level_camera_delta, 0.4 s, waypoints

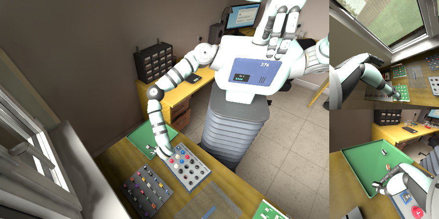R -103 819 471, -53 85 -3, 29 22 93, 5, tips 13 26 104, 13 49 106, 6 36 58. L 217 135 328, 0 100 0, 30 0 95, 81, tips 13 10 103, 18 -89 104, 3 -90 105. Base. Camera 875, -3 70 71, 100 5 0

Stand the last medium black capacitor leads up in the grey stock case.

R547488475497509467495t501506499i501495498m500500498 L500500500 B500500500
